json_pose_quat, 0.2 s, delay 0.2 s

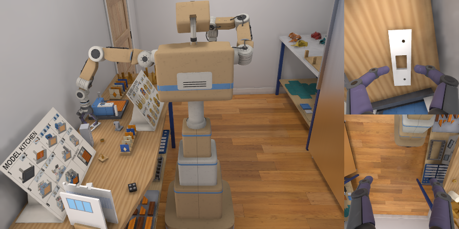R 391 -120 268, 0 0 -100, 0 100 0, 126, tips 0 -74 146, 0 74 147. L -14 705 33, 0 0 -100, 29 96 0, 50, tips 0 34 132, 0 -33 133. Base. Camera -1545 -26 959, 87 10 -49, 8 -99 -7
{"right": {"position": [0.391, -0.120, 0.268], "rotation": [0.001, 0.000, -1.000, 0.001], "gripper": 0.126, "thumb": [0.000, -0.074, 0.146], "index": [0.000, 0.074, 0.147]}, "left": {"position": [-0.014, 0.705, 0.033], "rotation": [0.001, -0.148, -0.989, 0.000], "gripper": 0.050, "thumb": [0.000, 0.034, 0.132], "index": [0.000, -0.033, 0.133]}, "base": [0.000, 0.000, 0.000]}

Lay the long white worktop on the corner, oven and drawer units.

{"left": {"position": [-0.013, 0.705, 0.004], "thumb": [0.000, 0.035, 0.132]}}
